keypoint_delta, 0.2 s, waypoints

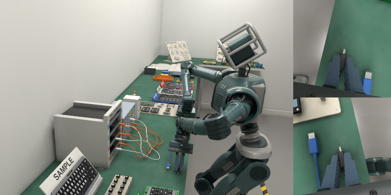R 286 707 1664, 10 86 49, 98 -1 -19, 10. L 175 705 1102, -10 87 -49, -98 0 20, 10. Base. Camera 1544, 1 31 95, 100 -4 0

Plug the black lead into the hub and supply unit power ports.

R502485500502500498484500503 L498478507505500499486500501 B500500500
